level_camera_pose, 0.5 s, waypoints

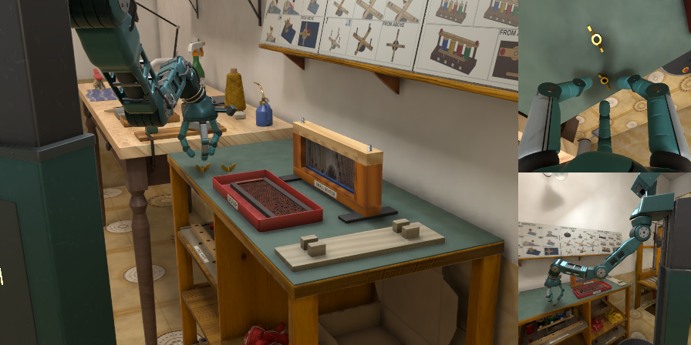R -170 427 1605, 0 100 0, -71 0 -70, 43, tips 0 -30 153, 26 15 152, -26 15 152. Base. Camera 481, -1 29 96, 100 3 0
R458607651500600500429500430043t500500500i500500500m500500500 B500500500

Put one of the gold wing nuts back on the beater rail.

R458611652500600500429500429044t500501500i499500500m501499500
